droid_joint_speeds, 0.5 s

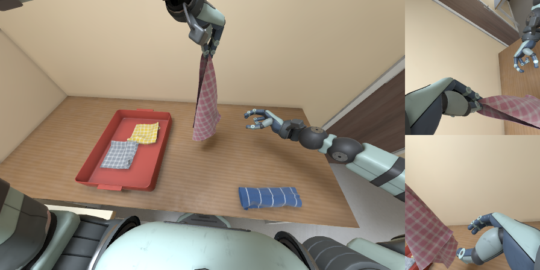R joints 109 77 60 124 4 -5 -17, 476 -138 247, -1 94 -34, 100 1 0, 40, tips 13 13 104, 20 66 105, 5 66 105, -8 34 55. L joints 170 12 44 95 26 -34 -38, 487 24 479, 28 9 -96, -70 69 -14, 0, tips 13 -34 105, 22 -40 105, 6 -39 106, -8 -36 47. Torso joints 716. Base. Head 5 55. Camera 125 5 638, 57 5 -82, 9 -100 0

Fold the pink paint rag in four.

[-0.08, -0.20, 0.12, -0.33, 0.09, -0.40, 0.01, 0.64, 0.000, 0.020, -0.002, 0.000, -0.011, -0.002, 0.000, -0.009, -0.002, 0.000, 0.000, 0.000, 0.00, 0.00, 0.00, 0.01, 0.00, 0.01, 0.00, 1.00, 0.000, 0.000, 0.000, 0.000, 0.000, 0.000, 0.000, 0.000, 0.000, 0.000, 0.000, 0.000, 0.004, 0.000, 0.000, 0.000, 0.00, 0.00]
